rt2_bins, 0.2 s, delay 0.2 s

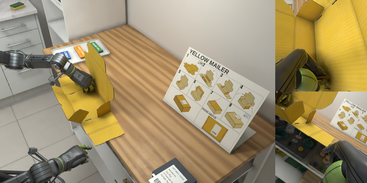R 307 -298 843, 33 26 -91, 92 14 37, 72, tips 15 -12 123, 15 105 124, 6 44 74, -10 40 66, -22 39 60. L 512 55 878, 33 27 -90, -45 89 10, 1, tips 14 -32 126, 20 -44 123, 4 -52 124, -12 -47 121, -25 -48 108. Base. Camera 150 -977 1761, 42 64 -65, 83 -55 0

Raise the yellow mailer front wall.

0 135 128 128 128 128 128 65 128 128 128 128 128 128 128 128 128 128 128 128 128 128 128 134 128 128 128 128 128 255 128 128 128 128 128 128 128 128 128 128 128 128 128 128 128 122 128 128
